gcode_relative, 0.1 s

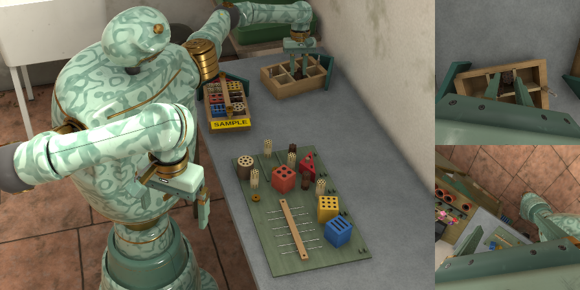R 440 -261 456, -1 0 -100, -96 -26 1, 110. L 90 738 82, 16 -19 -97, -76 -66 0, 31. Base. Camera 968 -748 1262, -48 57 -67, 77 64 -2

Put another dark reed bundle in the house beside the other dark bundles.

T2 G91 G1 X3.0 Y-4.7 Z14.3 A0.1 B0.1 C0.2 S31.0
